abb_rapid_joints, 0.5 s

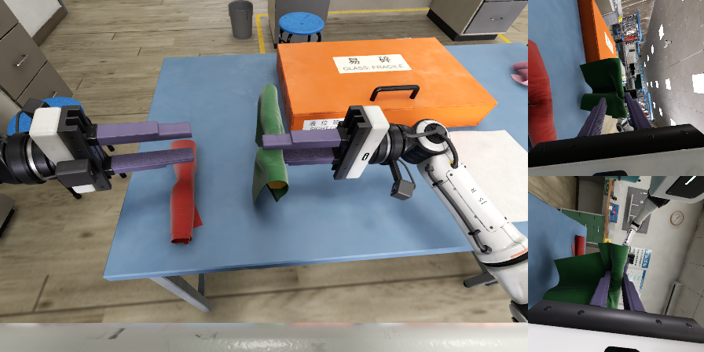R joints 21 31 -25 102 -57 67 -162, 403 -9 160, -9 100 3, 0 -3 100, 25. L joints 63 83 -84 123 -8 30 -15, 406 125 171, 30 -94 -17, 2 -18 98, 45. Torso joints 300. Base. Head 0 55. Camera 142 0 459, 57 0 -82, 0 -100 0
T_ROB_R: MoveAbsJ [21.2,31.3,-24.9,102.2,-57.2,67.0,-162.3], vmax, fine, tool0;
T_ROB_R: g_MoveTo 24.9;
T_ROB_L: MoveAbsJ [63.0,82.9,-83.8,123.2,-8.0,30.1,-15.0], vmax, fine, tool0;
T_ROB_L: g_MoveTo 45.4;
Set_torso [300.4];
Set_base [0.0,0.0,0.0];
Set_head [0.0,55.0];

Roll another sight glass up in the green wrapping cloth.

T_ROB_R: MoveAbsJ [21.2,33.9,-24.0,102.4,-54.9,67.9,-162.8], vmax, fine, tool0;
T_ROB_R: g_MoveTo 17.3;
T_ROB_L: MoveAbsJ [64.0,83.3,-83.6,122.4,-9.6,32.0,-13.1], vmax, fine, tool0;
